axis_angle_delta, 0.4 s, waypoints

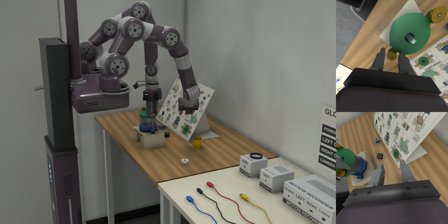R 466 -49 184, 26 72 -64, 94 -34 0, 44. L 314 22 177, -1 0 -100, 83 55 0, 38. Base. Camera -436 -1794 803, 40 87 -30, 91 -42 0

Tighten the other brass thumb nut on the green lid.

right position: 0.0 0.0 0.1; rotation: -0.32 -0.58 0.75 0.6
left position: 0.0 0.0 0.0; rotation: 0.00 0.00 1.00 51.5
base: 0.0 0.0 0.0
